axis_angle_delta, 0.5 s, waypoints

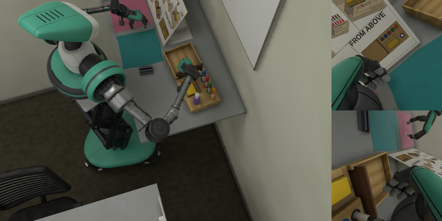R 444 -272 185, 52 -3 -85, -13 98 -11, 48, tips 15 16 124, 21 78 125, 4 80 125, -13 80 122, -28 83 109. L 439 200 91, 1 -1 -100, -89 46 -1, 50, tips 15 -15 124, 21 -81 125, 4 -80 125, -13 -79 121, -28 -80 109. Base. Camera -179 -951 1761, 22 34 -92, 78 -62 -4

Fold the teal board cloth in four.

right position: -3.1 7.3 -2.3; rotation: -0.14 0.56 -0.82 33.4; gripper: 4.6; thumb: 0.0 0.1 0.0; index: 0.0 -0.1 0.0; middle: 0.0 -0.2 0.0; ring: 0.0 -0.3 0.0; little: 0.0 -0.3 0.0
left position: -1.4 2.5 -4.8; rotation: 0.17 0.53 0.83 2.0; gripper: 4.6; thumb: -0.1 -0.1 0.0; index: 0.0 0.4 0.0; middle: 0.0 0.2 0.0; ring: 0.0 0.2 0.0; little: 0.1 0.0 0.0
base: 0.0 0.0 0.0
